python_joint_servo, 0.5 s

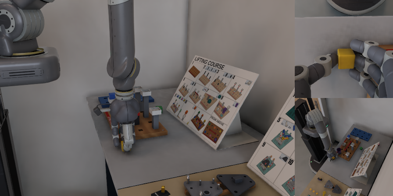R joints 31 44 4 137 34 1 -149, 357 -136 830, 1 6 -100, 7 100 6, 26, tips 0 -22 175, 30 20 177, 0 27 178, -30 22 176. Torso joints 861. Base. Camera 165 -952 1282, 30 90 -32, 95 -32 -1
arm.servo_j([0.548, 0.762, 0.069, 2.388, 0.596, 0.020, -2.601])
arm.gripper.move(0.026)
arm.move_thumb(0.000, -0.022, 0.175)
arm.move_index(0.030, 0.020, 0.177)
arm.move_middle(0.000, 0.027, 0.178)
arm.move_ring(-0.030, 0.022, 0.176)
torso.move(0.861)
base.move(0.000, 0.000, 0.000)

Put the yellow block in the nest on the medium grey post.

arm.servo_j([0.514, 0.705, 0.037, 2.407, 0.580, 0.070, -2.598])
arm.gripper.move(0.011)
arm.move_thumb(0.000, -0.019, 0.174)
arm.move_middle(0.000, 0.020, 0.176)
arm.move_ring(-0.030, 0.021, 0.176)
